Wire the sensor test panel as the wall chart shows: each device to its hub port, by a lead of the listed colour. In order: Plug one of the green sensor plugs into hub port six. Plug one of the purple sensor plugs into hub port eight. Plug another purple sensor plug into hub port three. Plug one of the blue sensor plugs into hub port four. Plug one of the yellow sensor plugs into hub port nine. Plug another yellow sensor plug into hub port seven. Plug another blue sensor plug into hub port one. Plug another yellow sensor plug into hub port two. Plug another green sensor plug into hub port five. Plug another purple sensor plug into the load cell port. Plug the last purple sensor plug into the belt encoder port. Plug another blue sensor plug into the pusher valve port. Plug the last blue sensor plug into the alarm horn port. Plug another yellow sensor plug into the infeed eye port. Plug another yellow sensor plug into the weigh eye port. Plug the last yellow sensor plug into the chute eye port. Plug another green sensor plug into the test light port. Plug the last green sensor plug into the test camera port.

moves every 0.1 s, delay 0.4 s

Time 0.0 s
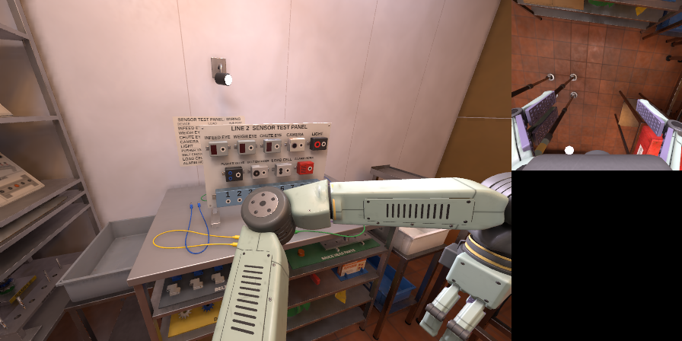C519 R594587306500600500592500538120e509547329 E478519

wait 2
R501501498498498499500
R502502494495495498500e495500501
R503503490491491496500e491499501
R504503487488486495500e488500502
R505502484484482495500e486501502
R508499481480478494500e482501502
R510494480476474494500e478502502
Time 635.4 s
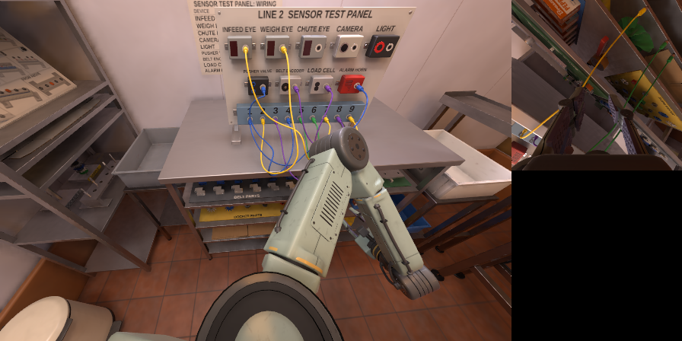C545 R594651339490541590428559465040e554566328 E510545

R511561508499508518500e508554485
R508562506500508517500e497563486
R506562505501507516500e491568483
R503562501502507514500e487569478
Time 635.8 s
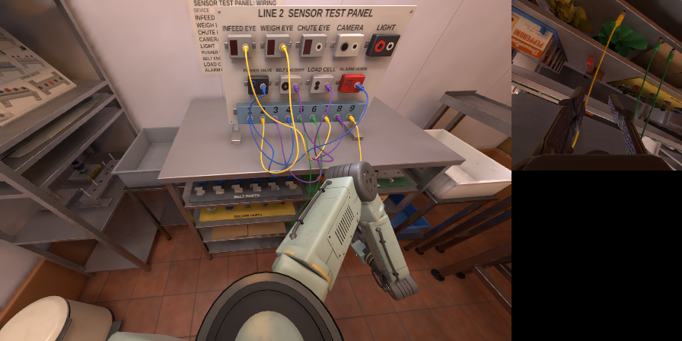C545 R600672342488538592412538472040e562581324 E510545

R501555499503507512500e486562475
R499541497502506508500e487546479
R498528497502504505500e489532484
R498515499501502502500e491519492
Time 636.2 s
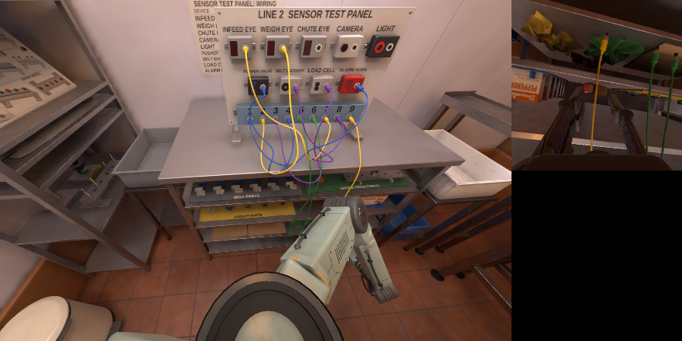C545 R604698345488534593403514482040e563607316 E510545

R499508499500501501500e492511497
R499503501e493506500
Re494504501
hold
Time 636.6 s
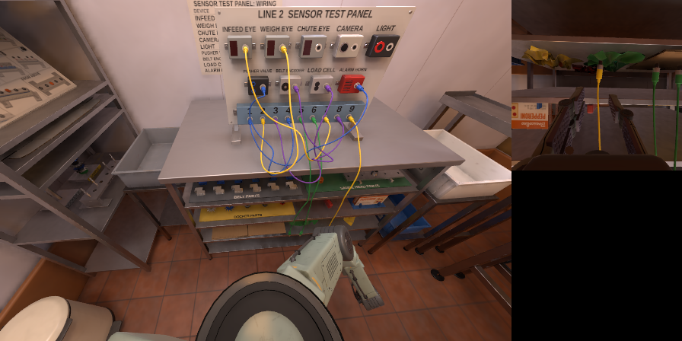C545 R604716344491528596400501490040e559627306 E510545

hold
R500500500
hold
R500500501500500500488
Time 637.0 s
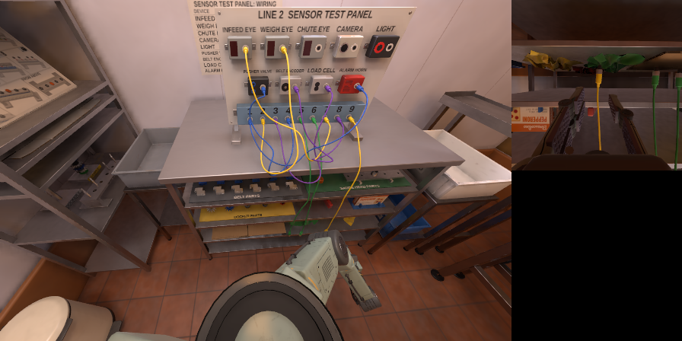C545 R604718344492527596400500491040e556631305 E510545

R499503505500500501500
R498506510500500503500e494507499
R497511518499500505500e491511498
R496513524499500505500e489512496
R495512526499500504500e490511496
